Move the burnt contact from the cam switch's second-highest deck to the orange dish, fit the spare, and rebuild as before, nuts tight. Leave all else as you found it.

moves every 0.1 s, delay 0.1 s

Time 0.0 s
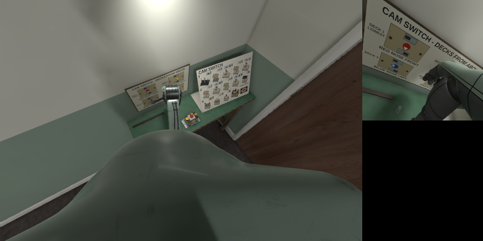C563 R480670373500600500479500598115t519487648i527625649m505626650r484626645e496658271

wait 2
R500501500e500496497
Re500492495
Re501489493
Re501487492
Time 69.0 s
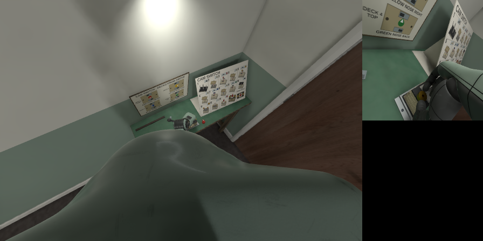C563 R514721356502600502556497583013t522533629i523579631m508552590r487548579e498661241

hold
hold
R500500499500499500500t500504500i500496500
Rt500505500i500495500
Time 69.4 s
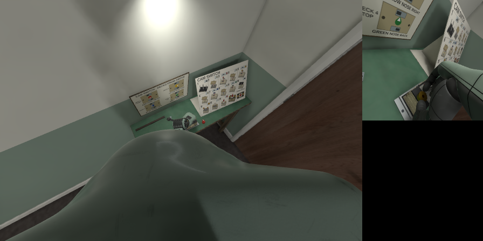C563 R514721356502600502557497582013t522533629i523579631m508552590r487548579e498661241

R500500500500499500500i501495500
R500500500500498500500t500499500i500499500
R500500500500491500500t500501498i500498498m500500499r500500499
R500500501500484500500t501504497i501495497m500500496r500500497
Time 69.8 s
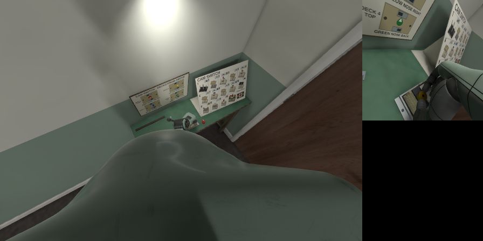C563 R514721356501600502554497584010t522535629i523576631m508552590r487548579e498661241

R500500501500480500500t500506497i501494497r500500496
R500500500500478500500m500500496
R500500500500477500500t500506498i501494498m500500496r500500497
R500500501500477500500m500500496r500500497
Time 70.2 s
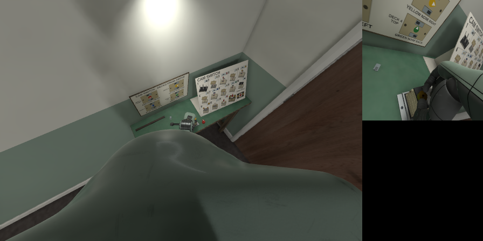C563 R514722356501600502525498597008t522537628i524575630m508552585r487548575e497661240

R500500501500477500500m500500496r500500497
R500500500500477500500t501506498i501494498m500500496r500501497
R500500500500477500500m500500496r500501497
R500500501500475500500
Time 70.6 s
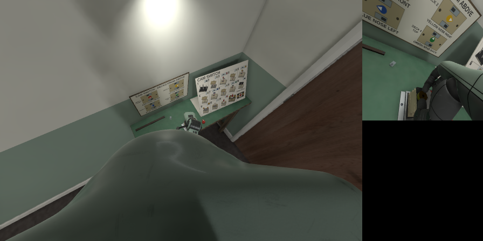C563 R514721357500600502489498599008t522537628i524575630m508552579r487549571e497661243

R500500501500473500500m500501497r500501497
R500501500500471500500
R500501500500468500500
R500501501499465500500m500501499r500502499
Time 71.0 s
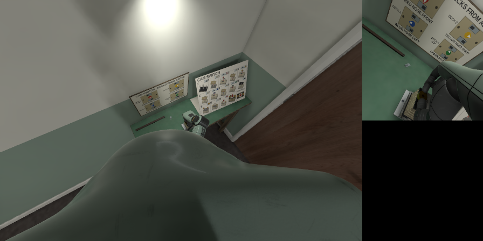C563 R514721357499600503448497586008t522537628i524575630m508553576r487550568e501661251

R500501500499463500500
R500501500499462500500
R500501500499462500500
R499501500499464500500
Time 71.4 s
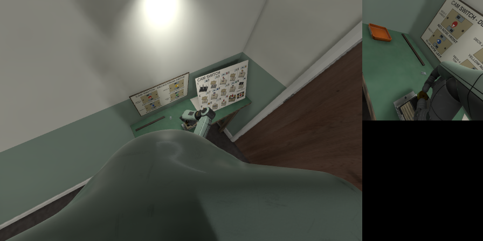C563 R513721357498600502410497544008t522537628i524575630m508554575r487552567e508659267

R500501500499470500500
R500501500499479500500
R500500500499490500500
hold
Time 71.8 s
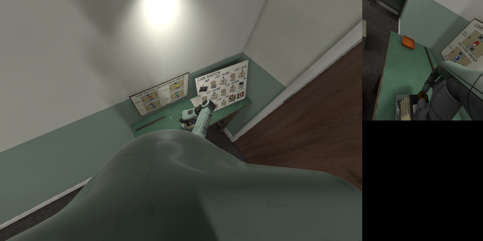C563 R513721357497600501400497506008t522537628i524575630m508554575r487552567e513654281

hold
Rt501503499i501496498
R501501499499502500500t500501500i500499500
R501501499500509500500t500499500i500501500
R501501500500517500500
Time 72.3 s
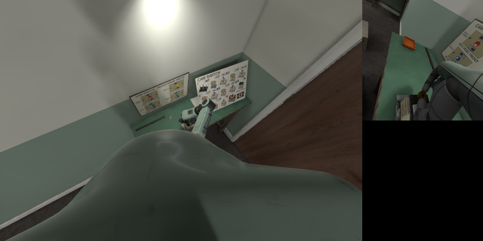C563 R513721357497600500400497506009t522537628i524575630m508554575r487552567e513653282

R501500499500527500500t500498500i500501500
R501500499500535500500
R501500499501538500500t500498500i499502500
R501500499501538499500
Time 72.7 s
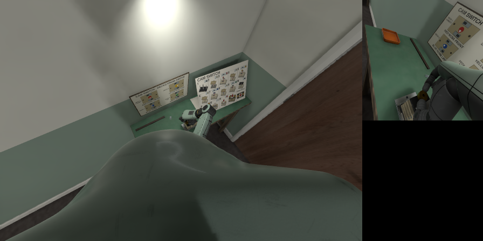C563 R513722357497600500410497544012t522535628i524577631m508554575r487552567e509658270

R500500499501538499500i500501499
R500500499501537500500
R500500499501533500500i500501500m500499505r500498504
R500500499501530500500m500498509r500497507
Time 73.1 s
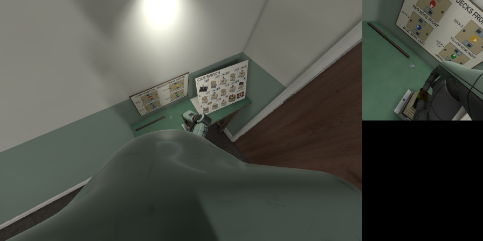C563 R514722357498600501449498586014t522534628i523579630m508554575r487552567e502661253

R500500500501528499500m500499510r500497508
R500499500501526499500m500500507r500499507
R499499499501524499500m500500505r500500505
R499500499501523499500r500500503
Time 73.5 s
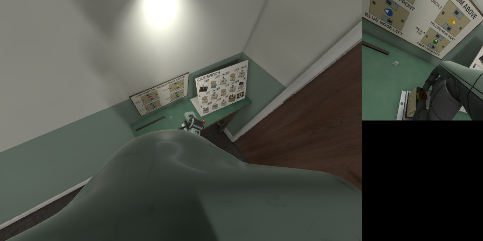C563 R514722357499600502491498600013t522534628i523579630m508553586r487548576e498661243

R499500500500523500500
R500500500500522500500m499500501r500500501
R500500499500522500500
R499500499500523500500m500500501
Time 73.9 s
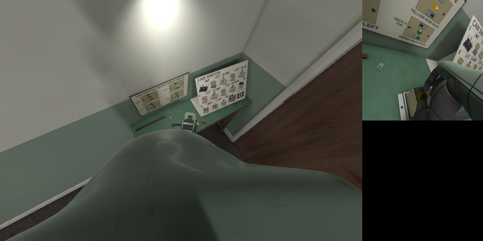C563 R514722356500600502526498597013t522534628i523579630m508552589r487549579e497661240

R499500500500523499500
R500500500500518499500
hold
R500500501500502500500
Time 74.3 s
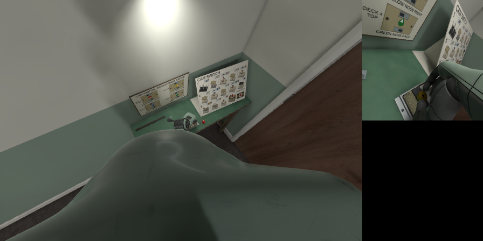C563 R514721356502600502556497583013t522534628i523579631m508552590r487549580e498661241

hold
Rt500500501
Ri500496500
R499500500500499500500i500495500
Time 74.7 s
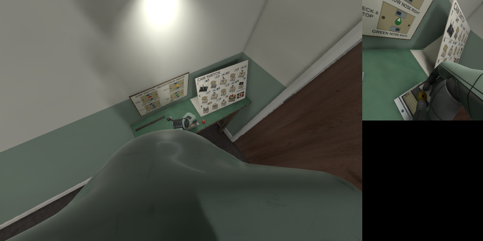C563 R514721356502600502557497582013t522533629i523579631m508552590r487549580e498661241

Ri500495500
R500500499500499500500i500495500
R500500500500495500500t500502499i500498499
R500501500500487500500t501505498i501497498m500500497r500500497
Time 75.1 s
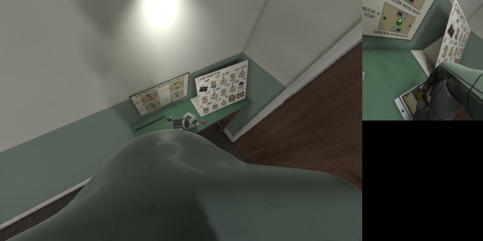C563 R514721356502600503555497583011t522534629i524575631m508552590r487549580e498661241

R500500500500481500500t501507497i501495496m500499496r500500496
R501499500500479500500i501495497
R501500500500478500500i501494498m500500496r500500497
R500500500500478500500t500505499m500500496r500500497
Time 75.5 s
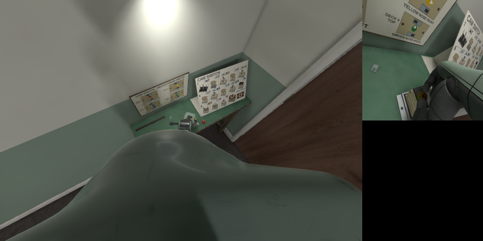C563 R514722356501600502529497596007t523537627i524574630m508551586r487549576e498661240

R500500500500477500500i501493498m500500496r500500497
R500500500500477500500m500500496r500501497
R500501500500477500500m500500496r500501497
R500501500500475501500
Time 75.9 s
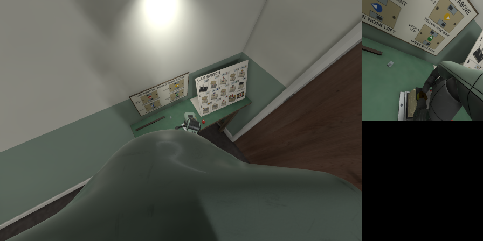C563 R514721357500600503494497600007t523537628i524574631m508552580r487549572e497661242

R500501500500473501500m500501497r500501497
R500501500500472500500
R500501500499470500500
R500501500499467500500m500501499r500501499
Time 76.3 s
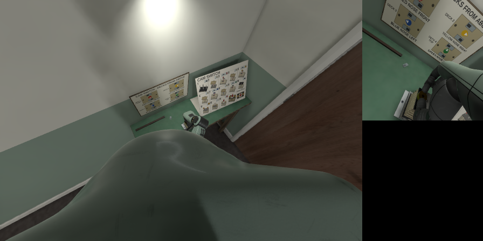C563 R514721357499600503454497589007t523537628i524574631m508553577r487551569e500661250

R500502500499464500500
R500502500499462500500
R500501500499462500500
R500501500499462500500
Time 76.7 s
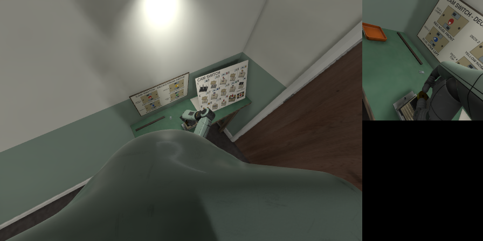C563 R513721357498600502414497550008t523537628i524574631m508554576r487551568e507659265

R500501500499467500500
R500501500499474499500
R500501499499484499500
hold
